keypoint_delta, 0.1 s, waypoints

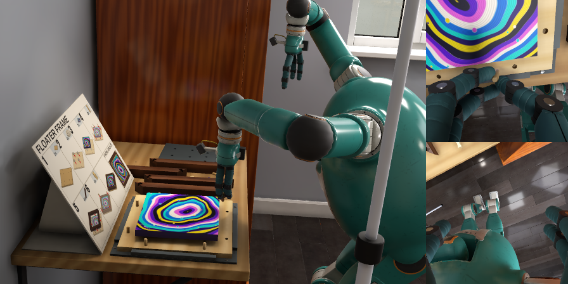R 276 453 1750, 0 100 0, 41 0 91, 113, tips 0 -65 145, 12 64 147, -12 65 146. L 66 645 1293, -1 100 1, 23 0 97, 0, tips 0 7 145, 12 -10 147, -12 -4 145. Base. Camera 736, 2 36 93, 100 -5 0

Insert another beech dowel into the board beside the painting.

R499500500504499504502500495t500500500i500499501m500500500 L510510411494500498506500498t500494498i500507497m500501499 B500499500
